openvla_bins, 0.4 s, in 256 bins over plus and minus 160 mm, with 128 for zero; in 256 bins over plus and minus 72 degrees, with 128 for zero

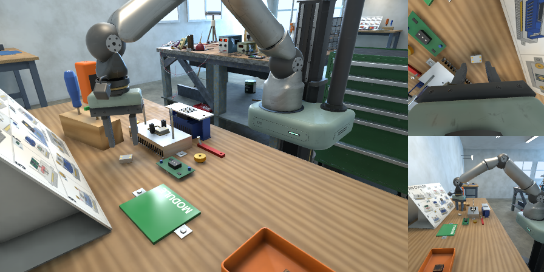R -195 11 613, 3 91 42, -98 10 -15, 44. Base. Camera 321, -2 -91 -42

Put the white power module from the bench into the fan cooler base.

128 156 139 129 128 128 101 128 128 128
